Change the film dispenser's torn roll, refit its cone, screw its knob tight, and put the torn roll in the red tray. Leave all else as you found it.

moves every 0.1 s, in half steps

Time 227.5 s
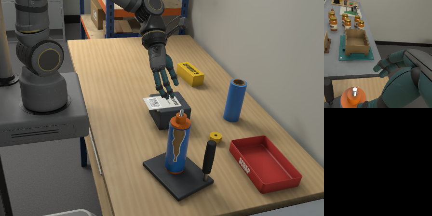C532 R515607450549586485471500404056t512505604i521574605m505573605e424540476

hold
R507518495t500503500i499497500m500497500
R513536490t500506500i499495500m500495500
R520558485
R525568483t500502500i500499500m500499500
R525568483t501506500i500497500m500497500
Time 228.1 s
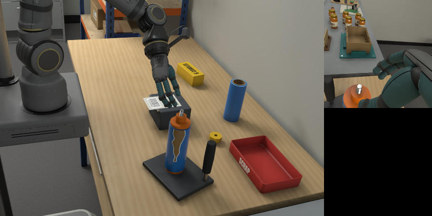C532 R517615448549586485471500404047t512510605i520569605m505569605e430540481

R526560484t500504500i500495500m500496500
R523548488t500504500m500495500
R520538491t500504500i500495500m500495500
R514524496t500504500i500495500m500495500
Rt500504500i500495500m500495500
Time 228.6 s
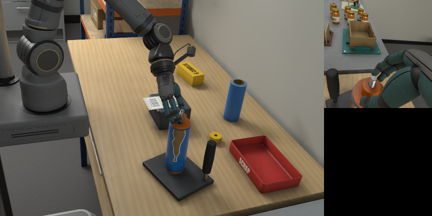C532 R522625446549586485471500404035t513516605i520563605m505563605e440542488

Rt500504500i500495500m500495500
Rt500504500i500495500m500495500
Rt500504500i500495500m500495500
Rt500504500i500495500m500495500
Rt500505500i500495500m500497500
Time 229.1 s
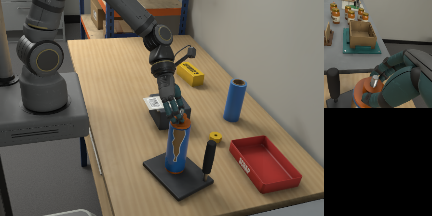C532 R522625446549586485471500404023t513521605i520556606m505557606e440542489

Rt500502499i500498499m500498499
Rt500507498i500497499m500496498
R502488499t501512496i499494498m500494497
R502466499t501514496m500493497
R500438500i499493498
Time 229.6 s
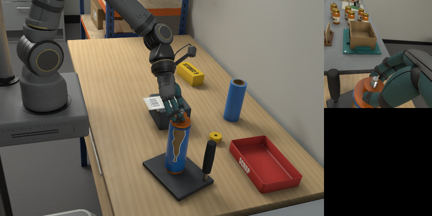C532 R522624446549586485472500404020t513523604i520555605m505556605e439542488

R500418500m500493498
R501410502
R503412501
R511428504500498500500
R524452509
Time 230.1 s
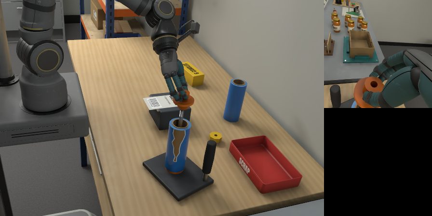C532 R522607446549586486472500404020t513523604i520555605m505556605e431540482

R544480520500496500500
R565508531500494500500
R579538536500490500500
R585568540500488500500
R579594536500488500500e589540566
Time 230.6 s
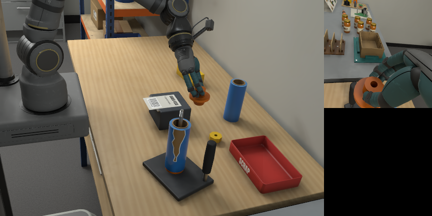C532 R534609452550586488476500403020t513523604i520555605m505556605e442543490

R568612532499488498500
R557624526499488498500
R551630522499488498500
R548632521500488500500
R546634521500488500500
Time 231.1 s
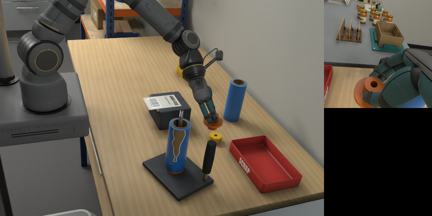C532 R547634457551586491484499401020t513523604i520555605m505556605e459554501

R538628518502488499500e568576536
R530620513e558576534
R517602508502494499500e545568529
R509578505e533554521
R503552501
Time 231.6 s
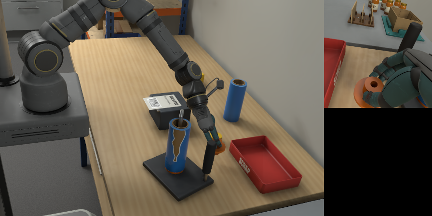C532 R552657460551586495490500401020t513523604i520555605m505556605e471568507

R502528499
hold
hold
hold
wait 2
Rt502512497m500492497
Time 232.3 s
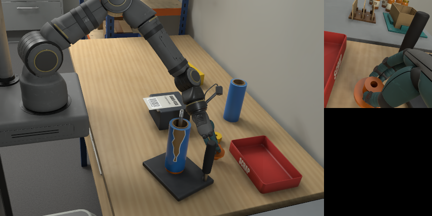C532 R553660460551586495490500400020t513523604i520555605m505556605e472571508

R497498499
hold
hold
R500498500
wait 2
R500506500499500503500
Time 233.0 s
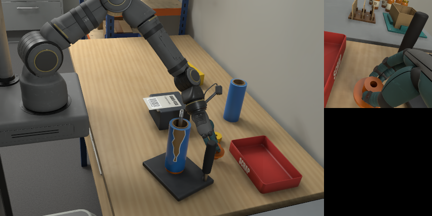C532 R552660460551586495490500400020t514522604i520555605m506555605e472571508

R500514500499500507500
R500518500497500508500
R502518499497500508500t501510498i499495499m500495498
R502512499498500505500t500503499i500498499m500498499
Rt500499500i500501500m500501500
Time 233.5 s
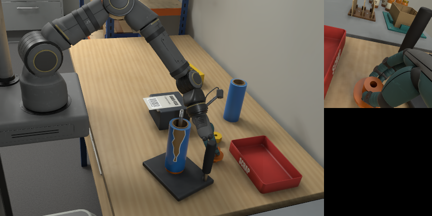C532 R552663460547588493490498401021t514521604i520555605m506556605e474573507

Rt500499500i500502500
Rt500499500i500502500m500502500
Rt500498500i500503500m500503500
Rt500494500i500506500m500507500
Rt500489500i500511500m500511500
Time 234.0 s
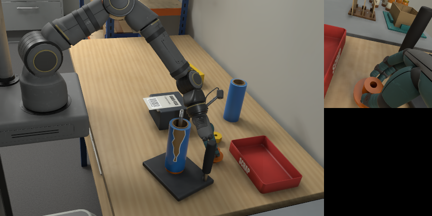C532 R552664460547588493490498401031t514517604i520560605m506561605e474573507

Rt499488500i500513500m500512500
hold
R497492499t499500500i500501500m500501500
R489472500t500497500i500503500m500503500
R477446503500502500500t500492500i500508500m500508500
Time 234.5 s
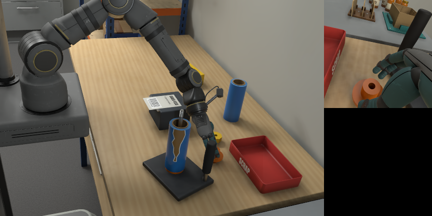C532 R552661461547588493490498401050t513508604i520571605m506571605e473572507

R463418510499504498500t500485500i500515500m500515500
R451398517501508497500t500486500i500514500m500514500e432422499
R442386527499512494500
R434384535499516494500
R432384538499518492500t500499500
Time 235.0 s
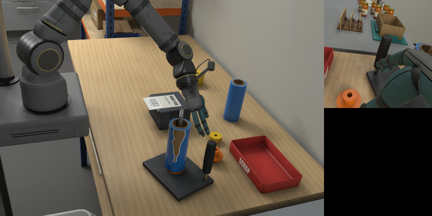C532 R541640465550586490483498401081t513493604i520587605m506586605e460557506

R428384535499520492500
R422386525499522492500
R413396505498524490500
R405418471498526490500
R404444444498526490500
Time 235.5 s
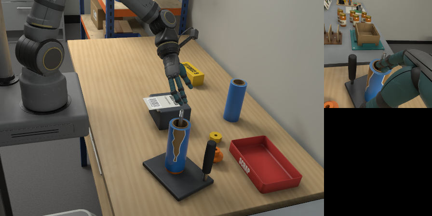C532 R524619467553582481468499405081t513492604i520586605m506586605e440544496

R413474424498524490500
R429492422499518492500
R447504433498514494500
R466506452
R482504473
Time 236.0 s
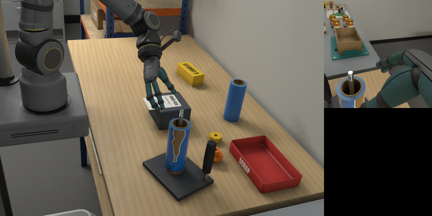C532 R512618453555580475458500409081t513492604i520586605m506586605e430540482

hold
R498500496500502500500
hold
hold
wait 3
R504500500
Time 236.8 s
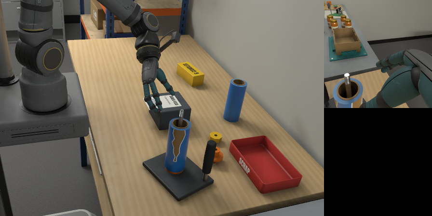C532 R511618452555580474457500410081t513492604i520586605m506586605e429540481

hold
hold
R502500499
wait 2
R507516495t500504500i500497500m500497500
R514532487t500503501i500499500m500499500
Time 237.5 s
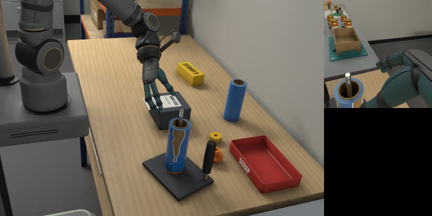C532 R511619452555580474457500409081t513493604i520586606m506586605e430540482

R523554482t500509502i499497501m500496500
R529566477t500502500i500499500m500498500
R529568477t500504501i500496501m500496500e569526579
R530562478t500496499i500500499m500499500e565532570
R529554481t500500499i500504499m500499500
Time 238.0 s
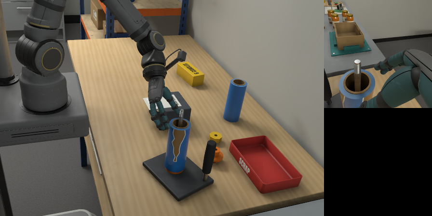C532 R516631448555580474457500410069t513498606i520579607m506582605e442544495

R528548484t500507501i500503499m500496500
R527540486t500501499i500502498m500495500
R521532489t500502499i500500499
R514520492t500499499i500499499m500495500
Rt500502500i500496500m500495500
